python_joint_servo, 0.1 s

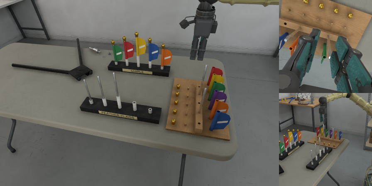R joints 136 55 53 102 115 88 -11, 711 -361 1029, 0 1 -100, 75 -66 0, 30. Torso joints 497. Camera 235 129 1394, 68 -31 -66, -45 -89 -5
arm.servo_j([2.372, 0.958, 0.926, 1.772, 2.002, 1.532, -0.189])
arm.gripper.move(0.030)
torso.move(0.497)

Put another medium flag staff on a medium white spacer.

arm.servo_j([2.376, 1.039, 0.907, 1.795, 1.953, 1.551, -0.230])
torso.move(0.495)
